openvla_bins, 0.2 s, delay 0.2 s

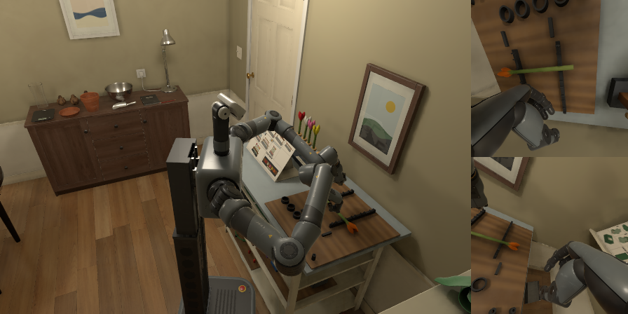R 379 217 1271, -1 82 57, 100 4 -3, 15, tips 17 25 123, 25 68 125, 6 44 75, -13 40 67. L 557 92 1647, 65 -1 76, 0 -100 -1, 27, tips 16 -26 123, 25 -68 124, 6 -69 125, -13 -40 67. Base. Camera 1186, 0 -83 -56

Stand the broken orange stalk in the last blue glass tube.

128 128 128 128 128 128 38 128 128 128 128 128 128 128 128 128 128 128 128 126 137 114 124 133 157 71 128 128 128 128 128 128 128 128 128 128 128 128 128 128 128
